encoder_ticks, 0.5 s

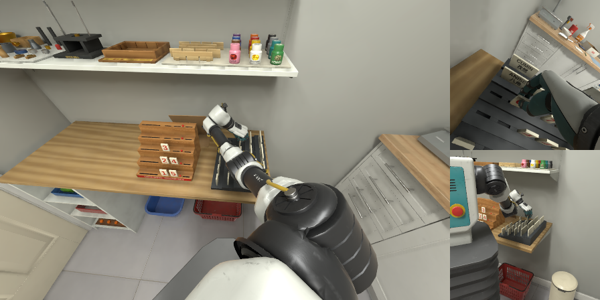R joints 41 26 49 -20 -107 118, 445 -577 109, 5 -13 -99, -76 -65 5, 1, tips 15 38 124, 24 54 126, 6 55 125, -10 41 61, -21 40 55. Torso joints 441. Base. Head -45 46. Camera 50 -63 686, 49 -49 -72, -70 -71 0
2519,2342,2607,1824,830,3392,1,15,38,124,24,54,126,6,55,125,-10,41,61,-21,40,55,441,0,0,2048,1539,2568

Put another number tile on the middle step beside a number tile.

2450,2256,2898,1725,765,3152,0,16,50,120,23,48,124,6,51,123,-10,42,57,-21,41,52,441,0,0,2048,1540,2569
